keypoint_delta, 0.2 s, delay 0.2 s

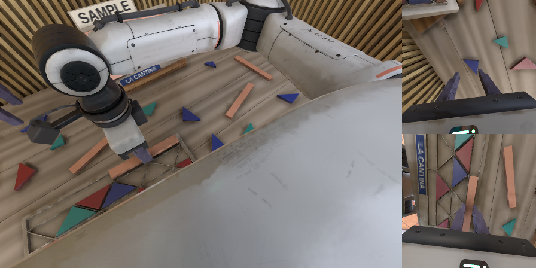R -147 371 166, 0 100 0, -55 0 83, 22. L -529 348 286, -21 97 12, 37 19 -91, 58. Base. Camera 1269, 0 86 52, 100 0 0

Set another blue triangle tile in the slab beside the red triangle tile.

R500500500488500519512500482 L486522508580494499511521448 B500500500
